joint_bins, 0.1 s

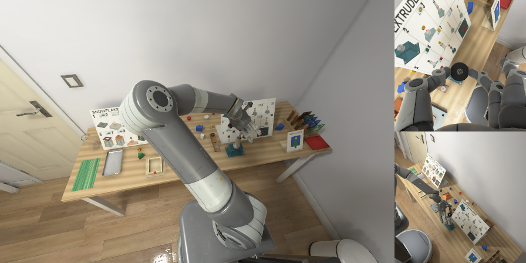R joints -49 47 -80 128 -118 -30 -78, 508 -246 1058, 20 -50 -84, -93 -38 0, 38, tips 0 -34 176, 30 95 176, 0 28 178, -30 96 176. Torso joints 833. Camera 15 140 1697, 62 -14 -77, -22 -98 0

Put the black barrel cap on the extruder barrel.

130 128 130 128 129 130 127 40 128 128 128 128 128 128 128 128 128 128 128 128 128
